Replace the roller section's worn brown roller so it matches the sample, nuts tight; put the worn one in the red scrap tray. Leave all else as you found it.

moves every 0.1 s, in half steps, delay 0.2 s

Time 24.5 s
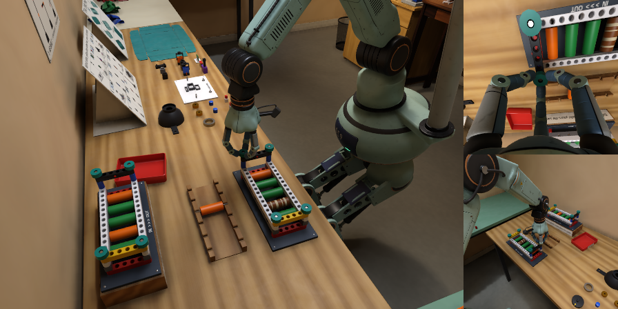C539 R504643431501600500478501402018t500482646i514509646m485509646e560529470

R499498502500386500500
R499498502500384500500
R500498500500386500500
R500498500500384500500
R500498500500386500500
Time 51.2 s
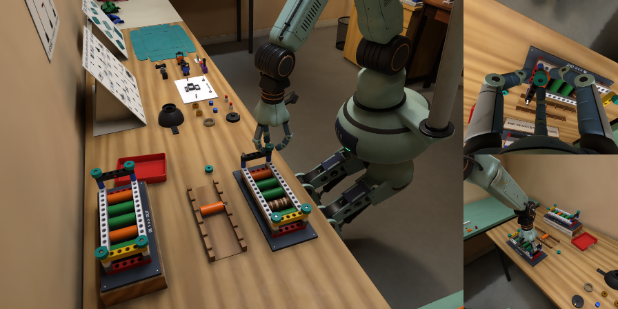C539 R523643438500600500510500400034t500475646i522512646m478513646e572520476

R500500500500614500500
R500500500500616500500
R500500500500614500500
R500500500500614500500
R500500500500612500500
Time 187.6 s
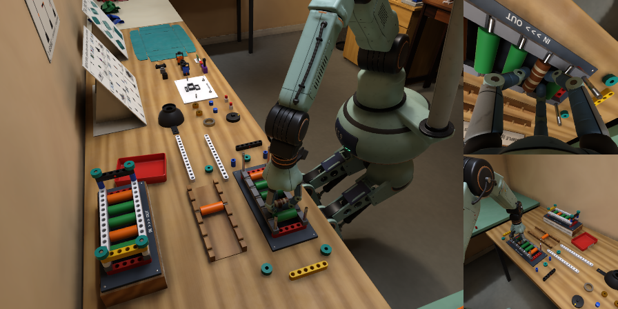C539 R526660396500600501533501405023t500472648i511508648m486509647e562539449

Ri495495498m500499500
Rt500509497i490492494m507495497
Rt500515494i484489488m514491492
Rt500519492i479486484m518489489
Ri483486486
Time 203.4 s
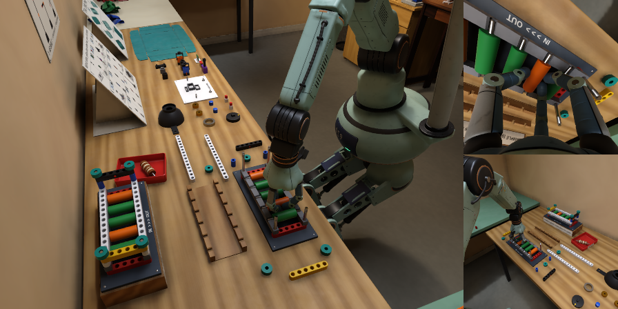C539 R526660397500600500533500406023t500473647i513509645m487509645e562539449

Rm499500500
R502500501m502500501
hold
R500498500m500501500
R500482500t500503499i497498499m504498498
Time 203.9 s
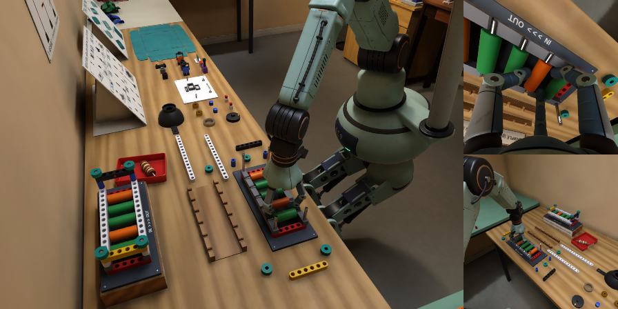C539 R526660397500600500533500406038t500474646i523514646m475514646e562539449

R500464500t500500501i500500501m501499500
R498444503500502500500
R492428507500506500500t500498501
R473426524500518500500
R450436543500530500500
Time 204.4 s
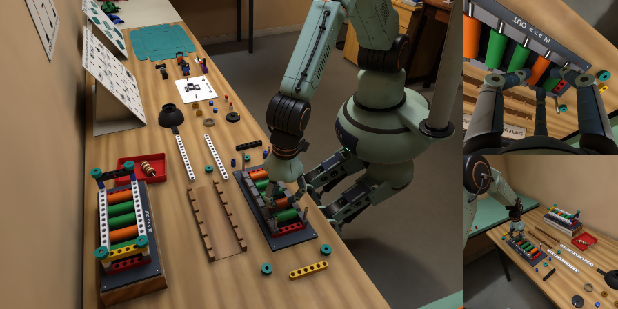C539 R526652398500600500532500405036t500474647i523513647m477513646e564535452

R431454560500540500500
R422474568500548500500
R417492572501552498500
R417502572500550500500
R416510574502550501500
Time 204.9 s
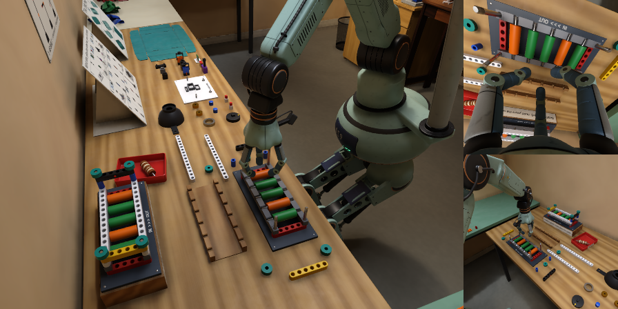C539 R512638410500600500502500400037t500473647i524514647m477513647e564530462

R417514572502550501500
R417518572502550501500
R421522570500550500500
R420526572500550500500
R420530572501550503500
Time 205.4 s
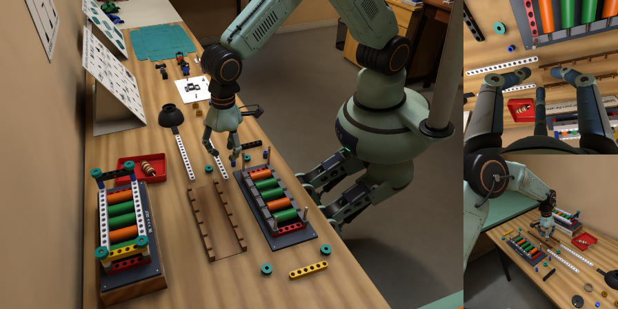C539 R490640430501600500456501410037t500473647i524514647m477513647e554535468

R421532570501550503500
R424534569500548500500
R425536568500546500500
R428538565501544503500
R439536555501538503500
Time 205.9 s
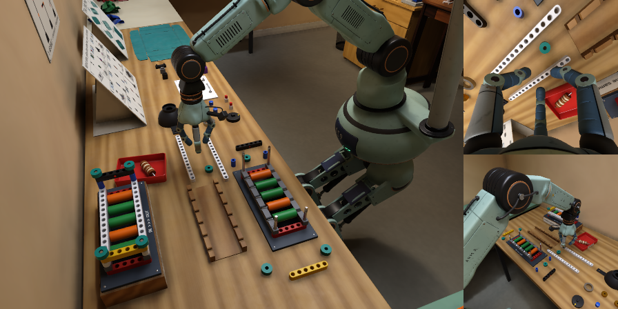C539 R468648449501600500420501440037t500473647i524514647m477513647e540547474

R457532540502528501500
R477530519502514501500
R492526507499506502500
R497516501
hold
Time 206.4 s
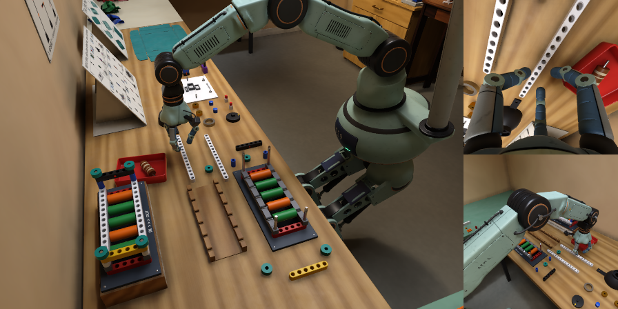C539 R454657461501600500406501467037t500473647i524514647m477513647e530561478

hold
hold
hold
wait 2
R500512500
R498526499
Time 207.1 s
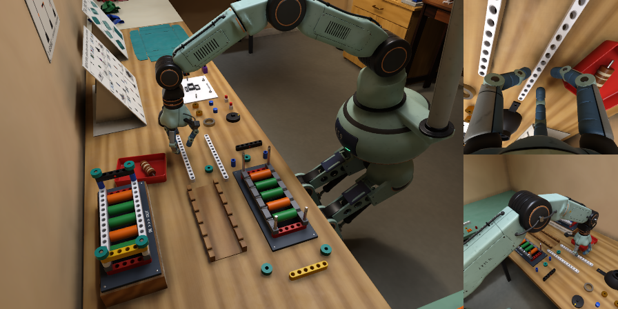C539 R453659461501600500405500468037t500473647i524514647m477513647e530561478

R498530499
R500528500
R503518502
R508510502
R506504501
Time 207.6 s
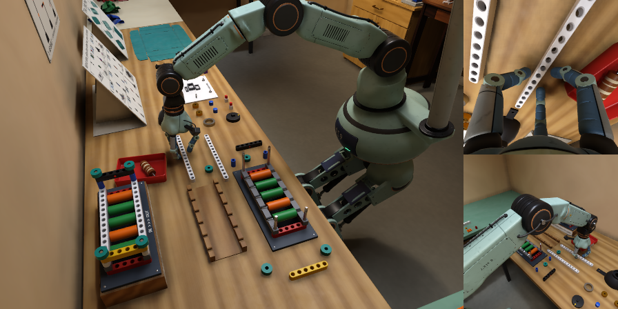C539 R453666461501600500405500468037t500473647i524514647m477513647e529564478

hold
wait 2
Rt500507502
Rt500510500
Rt500512499
Rt500515496
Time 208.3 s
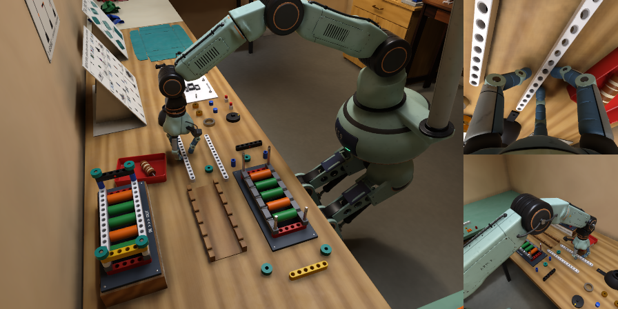C539 R454666462501600500405500468035t500476648i524514647m477513647e529564478

Rt500514496
Rt500514495
Rt500514494
Rt500515492
Rt500516492
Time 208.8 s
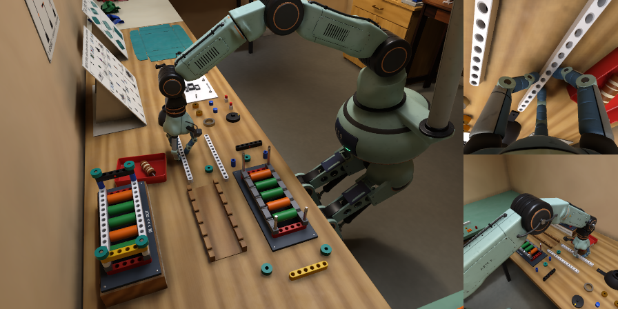C539 R454666462500600500405500468029t500490646i523517647m477516647e529564478

Rt500516491
Rt500516491i499494499
hold
R500498500
R500484500
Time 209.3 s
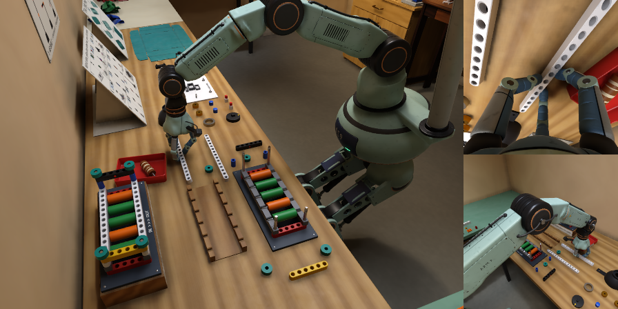C539 R454666462500600500405500468029t500495644i524521648m477521648e529564478

R501468498
R510456490
R525450477
R542448462
R559452449501500503500
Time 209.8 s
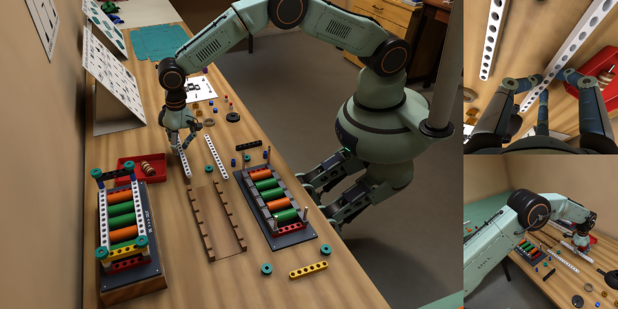C539 R456659460500600500405500468029t500496644i523522648m477521648e531560478

R569460440
R571464437
R571468437498500499500
R572470435497500501500
R571472437
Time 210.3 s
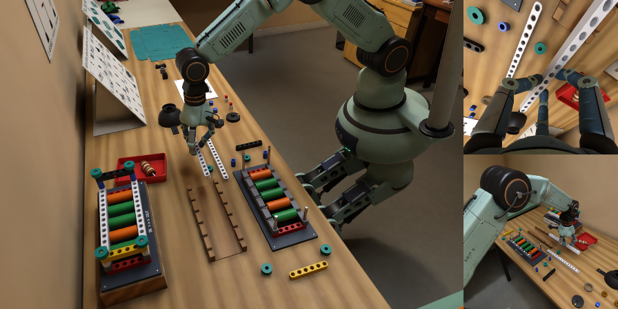C539 R473648445498600500405498468029t500496644i523522648m477521648e543544473

R572474438500500500500
R574476434499500502500
R575478432
R574480434
R571484437499500502500
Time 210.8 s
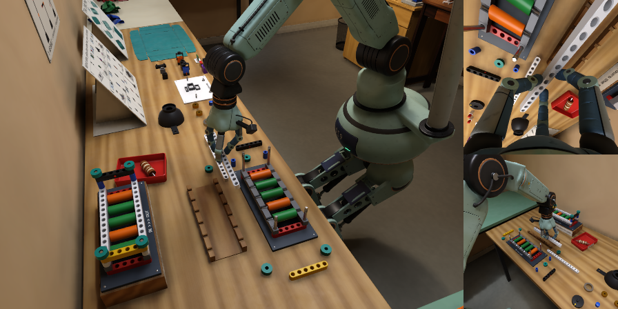C539 R493640428496600499405496468029t500496644i523522648m477521648e556533469

R566488441
R560492447
R542502462
R524510479498500499500
R509508492
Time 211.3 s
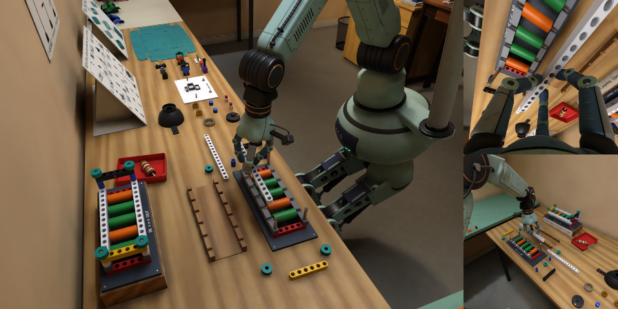C539 R511637412494600499406494468029t500496644i524522648m477521648e565528464

hold
hold
hold
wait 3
R502504501498500512500
R504508500494500522500
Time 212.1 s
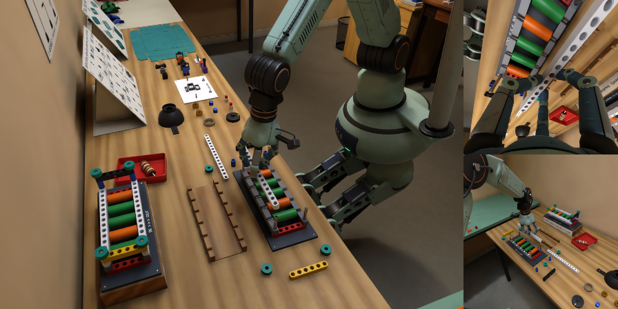C539 R513638410495600498406495468029t500496644i524522648m477521648e566528463

R506508501495500525500
R504508500495502525500
R503508499
R502512501497500505500
R500516500
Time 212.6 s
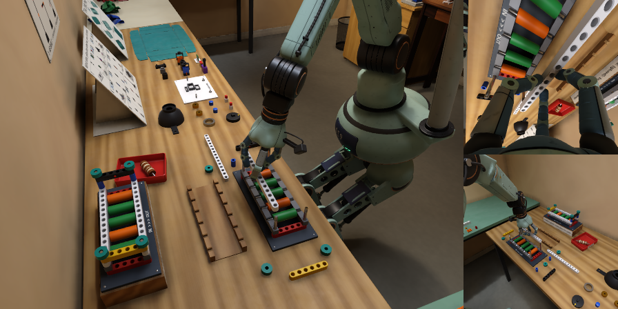C539 R513640410477597495408477469029t500496644i524522648m477521648e570525465

R500518500
R500518500
R500518500
hold
R500504500
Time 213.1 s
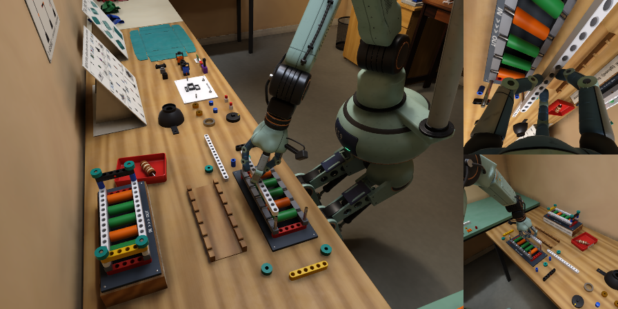C539 R513644410475597494408474469029t500496644i524522648m477521648e569526464

hold
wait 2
R502500501501498498500
R502502501499496497500
R502506501498496496500
R502508501
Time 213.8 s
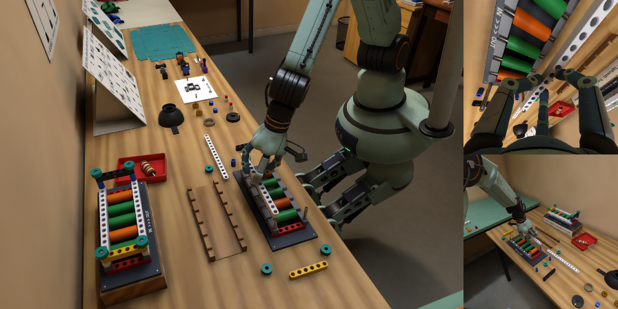C539 R513646410475597494409475468029t500496644i524522648m477521648e568527463

R500510500
R500512500
R500512500
hold
hold
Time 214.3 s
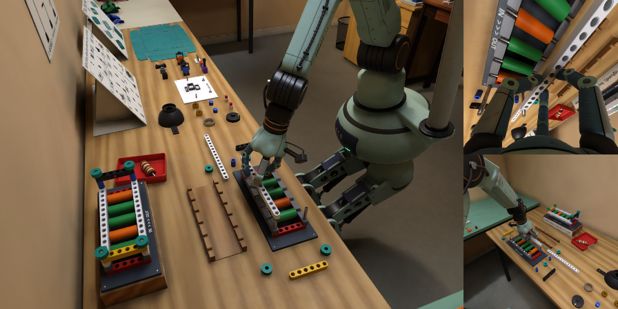C539 R513648410477597492409476467029t500496644i524522648m477521648e567527463

hold
hold
hold
R500510500502500501500
R500522500
R500526500
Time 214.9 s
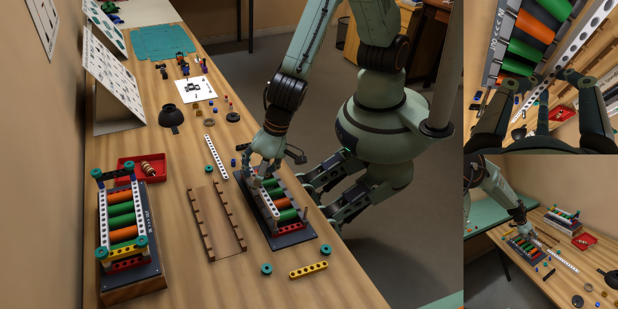C539 R513649411477597493409476467029t500496644i524522648m477521648e567528462

R500526500
R502524501
R502524501
R500518500
R500510500
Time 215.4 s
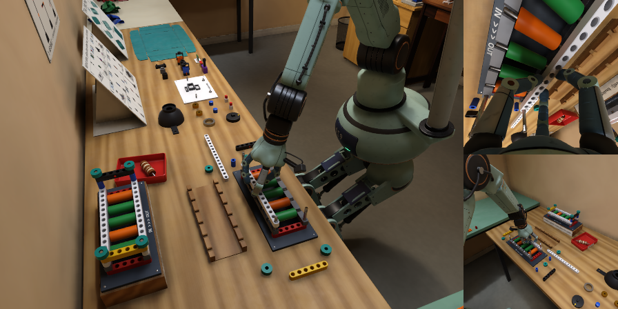C539 R513656411477597493409476467029t500496644i524522648m477521648e564531460

R500504500
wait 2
Rt500510494i498495499m501495499
R498500499t500503498i500498500m500498500
Rt500499500i501500500m499500500
R497500498t500497500i503501500m497501500
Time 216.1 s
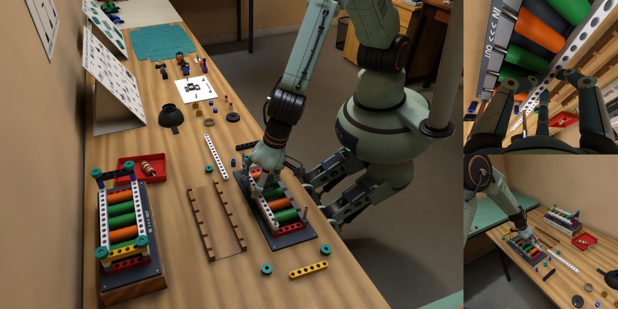C539 R513658411477597493409476467029t500496644i524522648m477522648e563532459

R497500498t500495500i505502500m495502500
R497500498t500480501i508500499m492500499
R494498499t500476501i504496499m496496499
R494498499t500483502i499493499m501493499
R495498497t500495501i494492499m506492499
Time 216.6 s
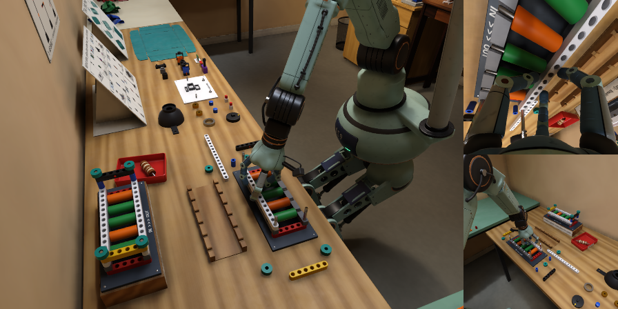C539 R513658410477597493409476467044t500483645i529523647m471523647e563532458

R497500498i493493500m507494500
R498500499m505496500
hold
hold
hold
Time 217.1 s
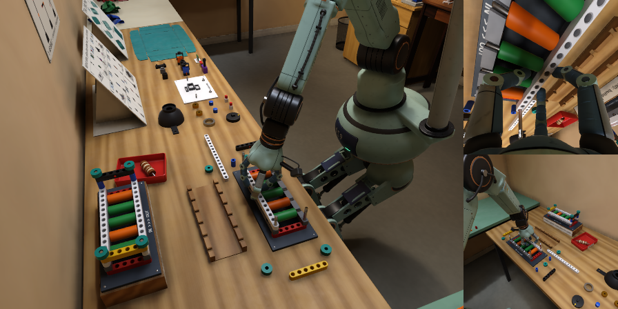C539 R511658410477597493409476467038t500473646i524515647m477514647e563533458

R500482500i498498499
R499462502m500498500
R499444502i498498499
R497434505501498498500i500499500m500499500
R483430522502500497500i501500500
R467436546502500492500
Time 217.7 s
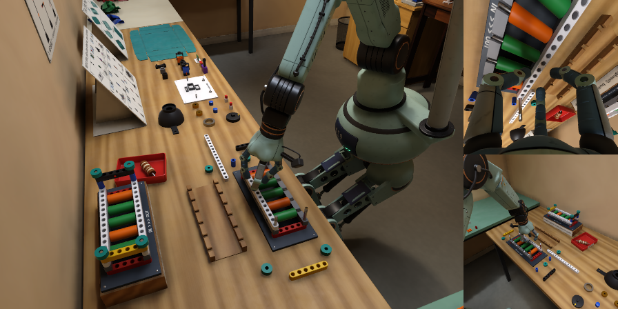C539 R511649410477597493409476467036t500473646i522513646m477513647e565529461

R455458567503500490500
R445482579504502489500
R443500585504502489500
R442512586504502489500
R444522586504502489500
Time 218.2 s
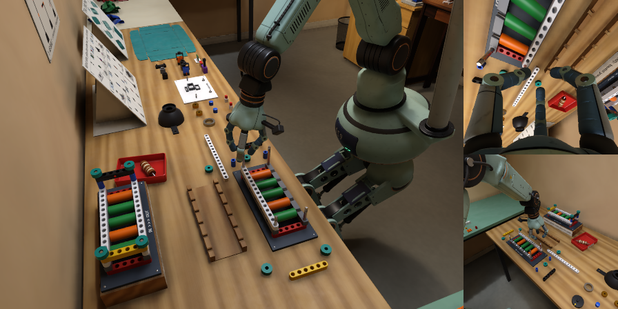C539 R501637426485599495407484467037t500473646i523513646m477513647e567525471

R446530582504500489500
R445540579504500489500
R449550577504502489500
R459562564505502491500
R468568548503500495500
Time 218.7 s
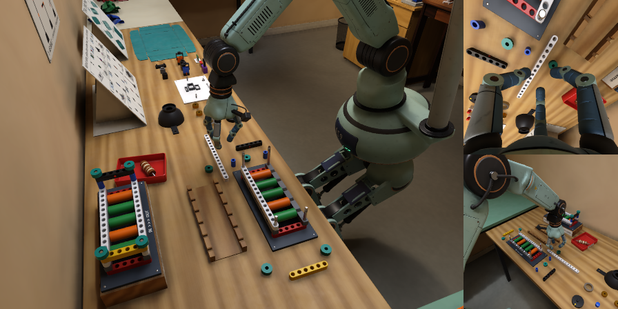C539 R486645448497600498406496467037t500473646i523513646m477513647e555531475

R482558527
R495540509
R500520500
R500506500
hold
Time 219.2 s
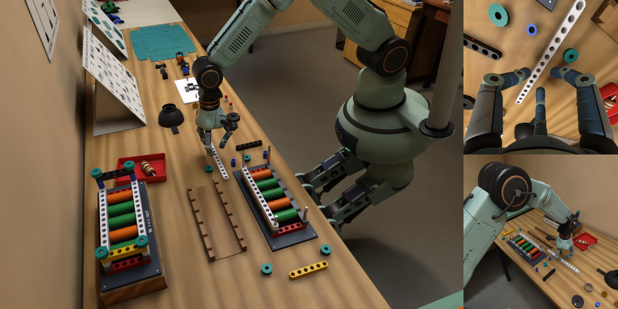C539 R481659457501600500406501467037t500473646i523513646m477513647e544541477

hold
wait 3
R498512499
R498524499
R498530499
R500528500
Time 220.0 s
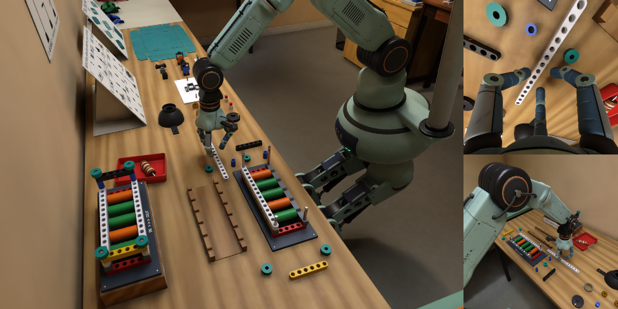C539 R480660457500600500406500467037t500473646i523513646m477513647e543542477

R503518502
R508510502
R506504501
hold
hold
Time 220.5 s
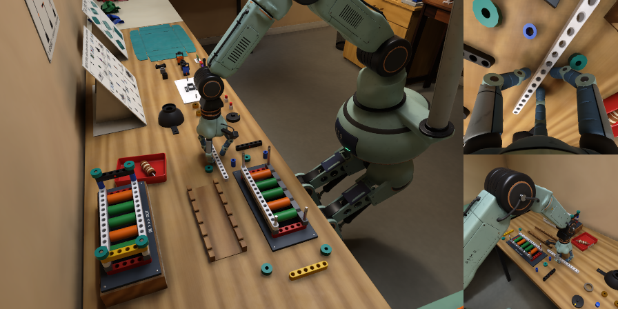C539 R481666457500600500406500467037t500473646i523513646m477513647e541545476

Rt500508501
Rt500509501
Rt500510500
Rt500512497
Rt500513496
Rt500513496
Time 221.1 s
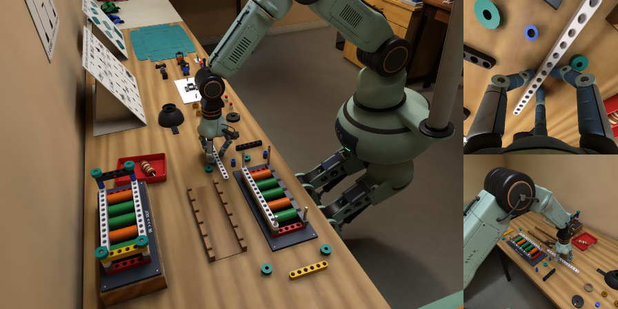C539 R481666457500600500406500467031t500482647i523513646m477513647e541545476

Rt500512497
Rt500511497
Rt500512496
Rt500513495
hold
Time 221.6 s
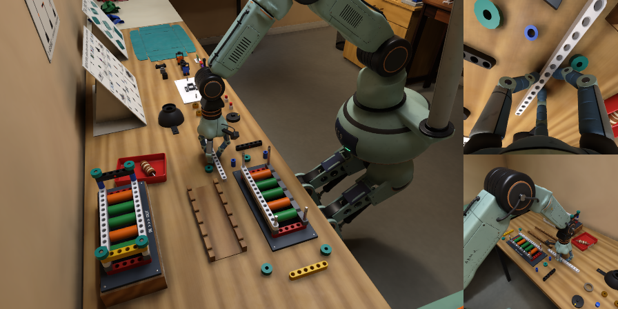C539 R481666457500600500406500467028t500490647i523517647m477517647e541545476

hold
R500484500
R500462500
R501442498
R505426496
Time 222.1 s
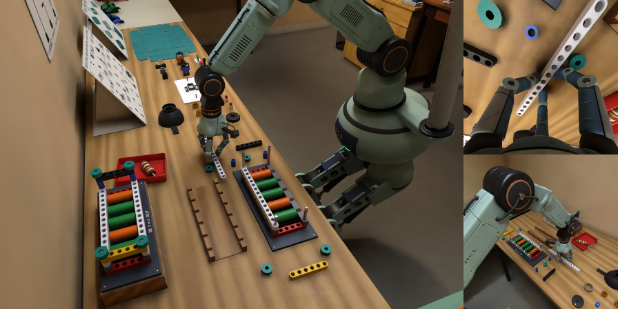C539 R481664457500600500406500467029t500493647i523519647m477519647e542544476

R519414483
R536412470
R552422454
R564438444500500500500
R572454435499500502500
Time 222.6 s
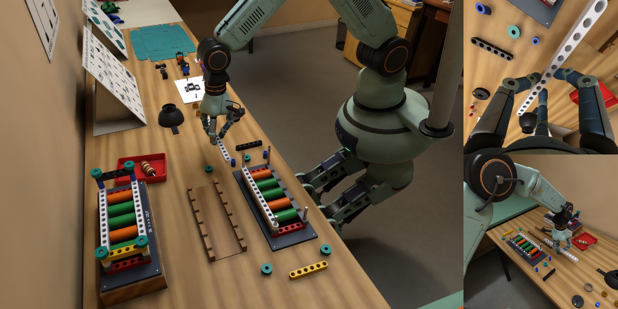C539 R487643452500600500406500467029t500493647i523519647m477519647e552533477

R576464431499500502500
R579476430499500502500
R582484429
R582492429499500502500
R580498428
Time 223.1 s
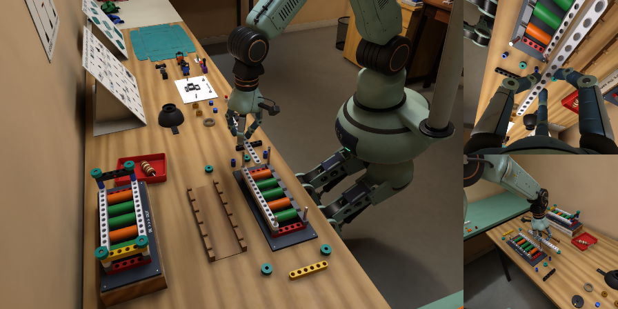C539 R507632434497600500406497467029t500493647i523519647m477519647e567523475

R579504430497500501500
R575510432497500501500
R564514444
R546520460
R524526482
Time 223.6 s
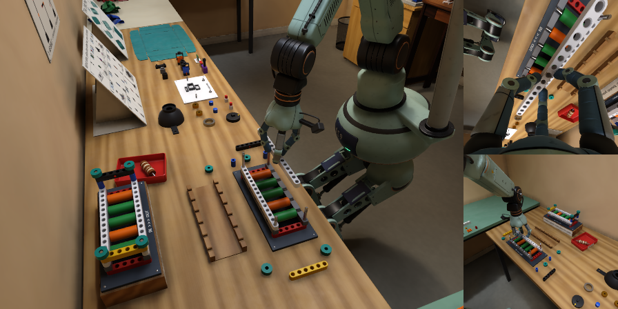C539 R528633416495600499406495467029t500493647i523519647m477519647e575520471

R508526493
R501516498
hold
R499500502499500502500
hold
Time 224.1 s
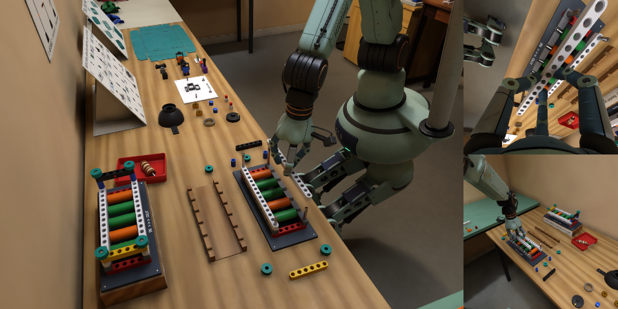C539 R533638412495600499406495467029t500493647i523519647m477519647e575521467

R500500500
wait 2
R500504500501500498500
R500506500
R500510500501500498500
R500512500
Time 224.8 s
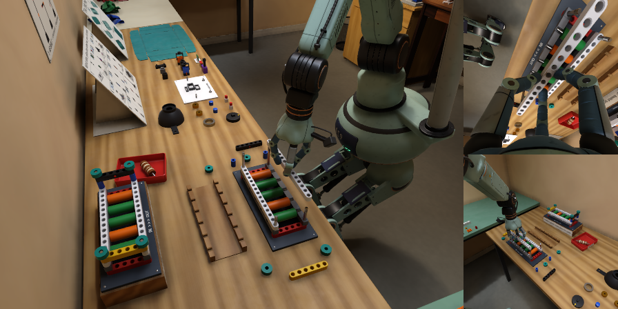C539 R533639412495600499406495467029t500493647i523519647m477519647e575521467

R500514500
R500516500
R500518500
R500518500
R500512500
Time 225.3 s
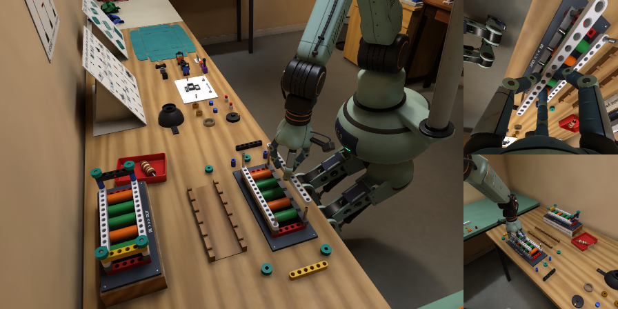C539 R533643412496600499406496467029t500493647i523519647m477519647e573523465

hold
hold
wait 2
R500502500
hold
R500506500
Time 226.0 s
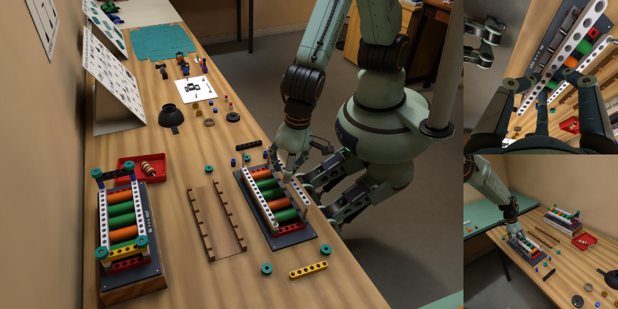C539 R533645412496600499406496467029t500493647i523519647m477519647e572524464

R500508500
R500512500
R500512500
R500510500
hold
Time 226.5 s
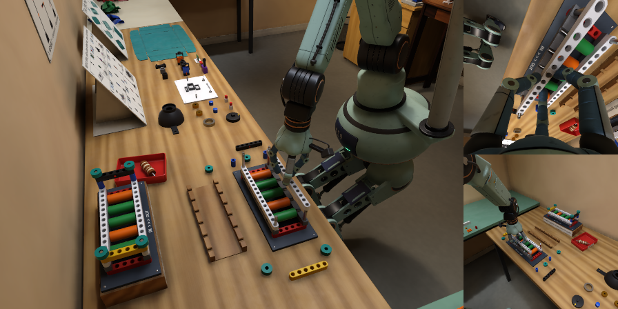C539 R533647412496600499406496467029t500493647i523519647m477519647e572525464

hold
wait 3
R500512500
R500522500
R500526500
R500526500
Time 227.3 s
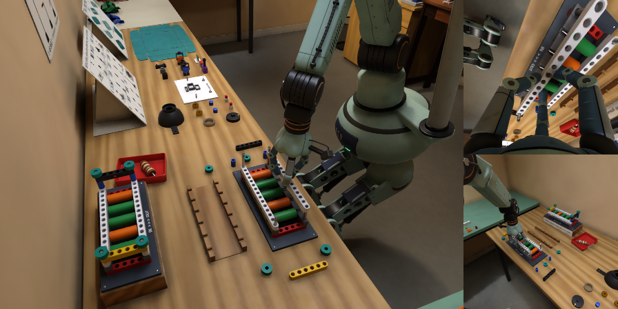C539 R533649412496600499406496467029t500493647i523519647m477519647e571525463

R500526500
R500524500
R500516500
R500510500
hold
